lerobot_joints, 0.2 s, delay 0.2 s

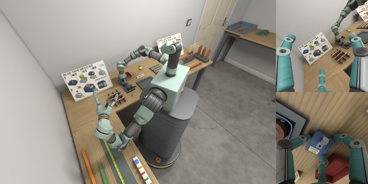R joints 94 19 -125 72 -94 69 -127, 581 -155 17, 0 0 -100, 91 -41 0, 71, tips 0 -44 147, 37 22 146, -38 22 147. L joints 21 32 58 135 -111 122 -136, 340 321 372, 66 -75 -7, -75 -66 3, 142, tips 0 82 147, 71 -41 147, -71 -41 147. Torso joints 423. Base. Camera -136 648 979, 37 -58 -73, -86 -52 -3
{"right_j1.pos": 93.5, "right_j2.pos": 19.4, "right_j3.pos": -125.2, "right_j4.pos": 72.3, "right_j5.pos": -93.7, "right_j6.pos": 69.3, "right_j7.pos": -127.2, "right_grip.pos": 50, "right_thumb_x.pos": 0.0, "right_thumb_y.pos": -43.8, "right_thumb_z.pos": 146.5, "right_index_x.pos": 37.3, "right_index_y.pos": 21.7, "right_index_z.pos": 146.5, "right_middle_x.pos": -38.1, "right_middle_y.pos": 21.8, "right_middle_z.pos": 146.7, "left_j1.pos": 21.1, "left_j2.pos": 32.4, "left_j3.pos": 58.0, "left_j4.pos": 135.0, "left_j5.pos": -111.0, "left_j6.pos": 122.3, "left_j7.pos": -136.2, "left_grip.pos": 100, "left_thumb_x.pos": 0.0, "left_thumb_y.pos": 82.0, "left_thumb_z.pos": 146.6, "left_index_x.pos": 71.1, "left_index_y.pos": -41.1, "left_index_z.pos": 146.5, "left_middle_x.pos": -71.1, "left_middle_y.pos": -41.0, "left_middle_z.pos": 146.5, "t1.pos": 423.3, "forward.pos": 0.0, "left.pos": 0.0, "turn_left.pos": 0.0}

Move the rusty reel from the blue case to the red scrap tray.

{"right_j1.pos": 94.9, "right_j2.pos": 19.9, "right_j3.pos": -125.2, "right_j4.pos": 73.4, "right_j5.pos": -93.5, "right_j6.pos": 70.1, "right_j7.pos": -127.2, "right_grip.pos": 53, "right_thumb_x.pos": 0.0, "right_thumb_y.pos": -45.6, "right_thumb_z.pos": 146.5, "right_index_x.pos": 39.5, "right_index_y.pos": 23.0, "right_index_z.pos": 146.5, "right_middle_x.pos": -40.1, "right_middle_y.pos": 22.9, "right_middle_z.pos": 146.7, "left_j1.pos": 21.1, "left_j2.pos": 32.4, "left_j3.pos": 58.1, "left_j4.pos": 135.0, "left_j5.pos": -111.0, "left_j6.pos": 122.3, "left_j7.pos": -136.2, "left_grip.pos": 100, "left_thumb_x.pos": 0.0, "left_thumb_y.pos": 82.0, "left_thumb_z.pos": 146.6, "left_index_x.pos": 71.1, "left_index_y.pos": -41.1, "left_index_z.pos": 146.5, "left_middle_x.pos": -71.1, "left_middle_y.pos": -41.1, "left_middle_z.pos": 146.5, "t1.pos": 423.3, "forward.pos": 0.1, "left.pos": 0.0, "turn_left.pos": 0.0}
